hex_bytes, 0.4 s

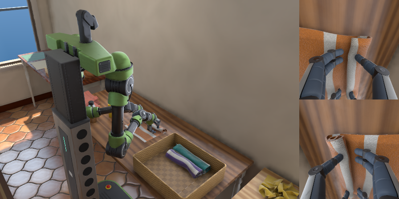R 56 1086 1517, 30 92 25, -70 39 -60, 27, tips 0 -23 145, 12 22 147, -12 22 146. L -47 1087 1637, 30 92 25, 70 -39 60, 27, tips 0 23 146, 12 -22 147, -12 -22 147. Base. Camera 1920, 0 48 88, 100 -1 0

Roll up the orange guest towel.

8018337F272D8197FAC648008008008008008008008008008037D77F78F17FC7FCC5D800800800800800800800800800800800800
